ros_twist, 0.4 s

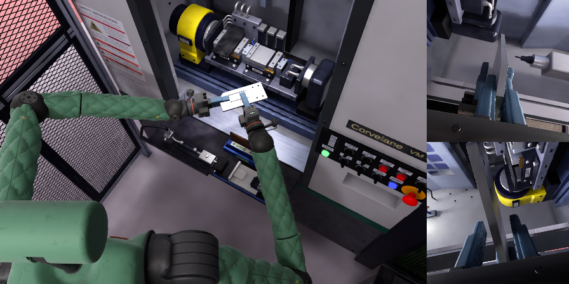R 733 -407 250, 97 26 0, 0 0 -100, 33. L 732 -343 250, 16 -99 -1, 0 -1 100, 8. Base. Camera -94 -385 1468, 47 7 -88, -3 -100 -9

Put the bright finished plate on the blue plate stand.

right_twist: {linear: {x: 0.001, y: 0.000, z: 0.000}, angular: {x: 0.00, y: 0.00, z: 0.00}}
right_gripper: {position: 0.000}
left_twist: {linear: {x: 0.000, y: -0.001, z: 0.000}, angular: {x: -0.02, y: -0.01, z: 0.00}}
left_gripper: {position: 0.000}
cmd_vel: {linear: {x: 0.000, y: 0.000}, angular: {z: 0.000}}
